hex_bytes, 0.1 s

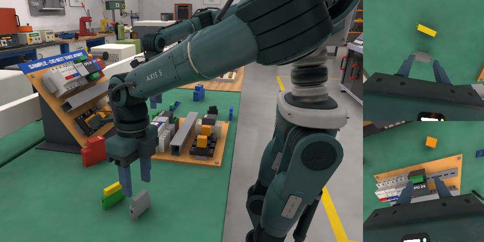R -91 305 943, 1 100 0, 24 0 97, 53. L -96 343 500, 1 100 0, 52 0 85, 51. Base. Camera 420, 0 37 93, 100 0 0

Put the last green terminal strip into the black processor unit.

80892C7FE80080080084B8008008008008008008AD800800800
